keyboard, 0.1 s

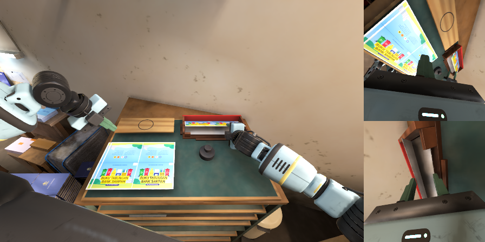R 236 504 503, 0 52 86, 0 86 -52, 44. L -255 358 372, 30 91 30, 65 -42 64, 0. Base. Head 15 41. Camera 1422, 0 66 75, 100 0 0

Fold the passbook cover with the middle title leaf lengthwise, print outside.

R> a2 r9 s17
